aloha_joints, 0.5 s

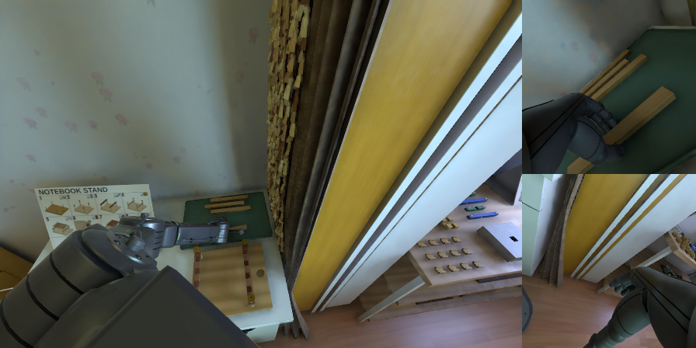R joints -25 38 -33 86 -10 -17 42, 222 -260 735, -9 -3 -100, 95 29 -10, 81, tips 13 -10 103, 18 89 104, 3 90 105, -11 90 102, -24 88 86. L joints 15 45 -58 60 -3 -40 109, 417 457 767, 3 3 -100, -66 -75 -5, 23, tips 12 -20 105, 20 -55 105, 5 -54 105, -8 -34 55, -18 -33 50. Torso joints 923. Base. Head 35 45. Camera 117 47 1597, 58 41 -70, 58 -81 0
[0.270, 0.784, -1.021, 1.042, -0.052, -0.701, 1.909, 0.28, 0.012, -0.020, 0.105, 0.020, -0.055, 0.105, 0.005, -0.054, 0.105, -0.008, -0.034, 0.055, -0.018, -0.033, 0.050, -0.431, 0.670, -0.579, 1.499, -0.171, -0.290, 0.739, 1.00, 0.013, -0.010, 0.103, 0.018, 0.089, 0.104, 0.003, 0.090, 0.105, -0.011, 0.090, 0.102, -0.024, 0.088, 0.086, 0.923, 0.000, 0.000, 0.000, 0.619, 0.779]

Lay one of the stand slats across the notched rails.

[0.272, 0.779, -1.021, 1.032, -0.059, -0.698, 1.913, 0.04, 0.012, -0.024, 0.104, 0.020, -0.049, 0.105, 0.005, -0.052, 0.105, -0.008, -0.034, 0.056, -0.017, -0.033, 0.050, -0.430, 0.670, -0.580, 1.501, -0.171, -0.292, 0.739, 1.00, 0.013, -0.010, 0.103, 0.018, 0.089, 0.104, 0.003, 0.090, 0.105, -0.011, 0.090, 0.102, -0.024, 0.088, 0.086, 0.923, 0.000, 0.000, 0.000, 0.617, 0.779]
